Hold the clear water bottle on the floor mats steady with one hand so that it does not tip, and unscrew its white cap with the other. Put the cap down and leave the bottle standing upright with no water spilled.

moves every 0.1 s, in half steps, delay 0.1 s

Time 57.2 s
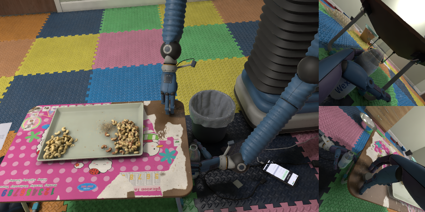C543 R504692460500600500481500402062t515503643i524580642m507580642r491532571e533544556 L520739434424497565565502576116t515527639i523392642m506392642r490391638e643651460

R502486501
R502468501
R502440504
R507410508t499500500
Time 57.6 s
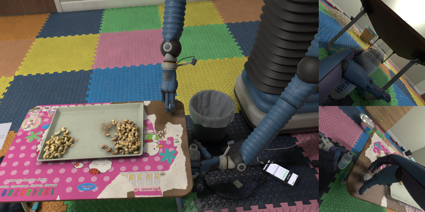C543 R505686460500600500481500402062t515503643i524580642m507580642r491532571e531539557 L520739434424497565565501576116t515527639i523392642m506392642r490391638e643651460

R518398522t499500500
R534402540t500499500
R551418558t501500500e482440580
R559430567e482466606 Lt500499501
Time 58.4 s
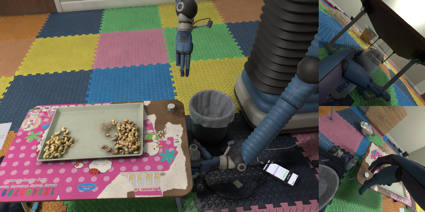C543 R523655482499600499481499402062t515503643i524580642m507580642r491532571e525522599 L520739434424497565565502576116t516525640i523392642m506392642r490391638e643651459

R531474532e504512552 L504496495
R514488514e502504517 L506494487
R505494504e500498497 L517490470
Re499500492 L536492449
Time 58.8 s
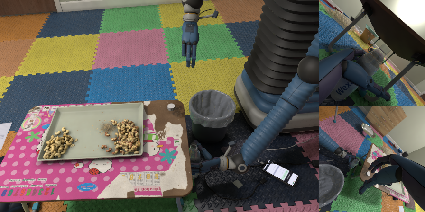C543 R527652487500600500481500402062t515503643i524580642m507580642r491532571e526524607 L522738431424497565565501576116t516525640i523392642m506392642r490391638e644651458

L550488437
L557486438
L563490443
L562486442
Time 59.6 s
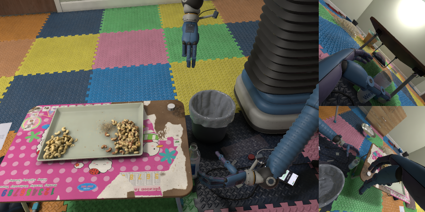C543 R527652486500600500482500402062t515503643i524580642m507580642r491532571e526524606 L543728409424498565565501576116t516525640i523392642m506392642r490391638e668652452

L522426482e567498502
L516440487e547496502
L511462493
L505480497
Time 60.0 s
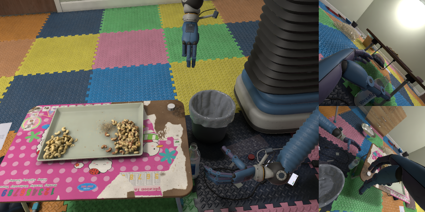C543 R527652487500600500481500402062t515503643i524580642m507580642r491532571e526524606 L547717406424498565565501576116t516525640i523392642m506392642r490391638e680651452

hold
L500496500
hold
hold
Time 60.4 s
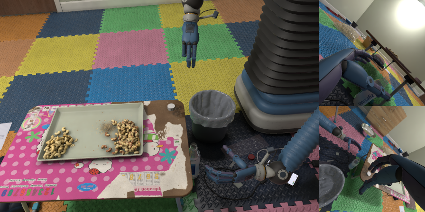C543 R527652486500600500481500402062t515503643i524580642m507580642r491532571e526524606 L547716406424498565565502576116t516525640i523392642m506392642r490391638e680651453

hold
hold
hold
hold
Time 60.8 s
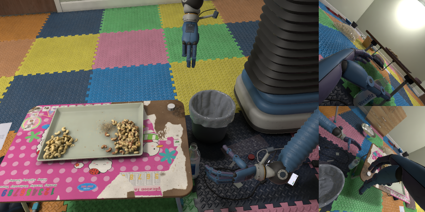C543 R527652486500600500481500402062t515503643i524580642m507580642r491532571e526524606 L547716406424497565565502576116t516525640i523392642m506392642r490391638e680651453

hold
hold
hold
hold
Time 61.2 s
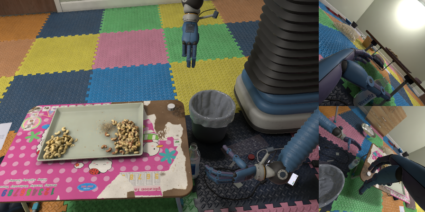C543 R527652486500600500481500402062t515503643i524580642m507580642r491532571e526524606 L547716406424497565565502576116t516525640i523392642m506392642r490391638e680651453

hold
hold
hold
hold
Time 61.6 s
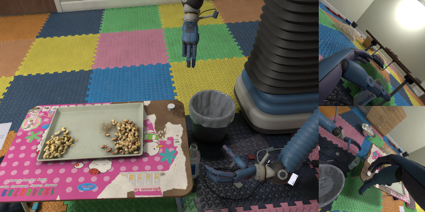C543 R527652486500600500481500402062t515503643i524580642m507580642r491532571e526524606 L547716406424497565565502576116t516525640i523392642m506392642r490391638e680651453

done
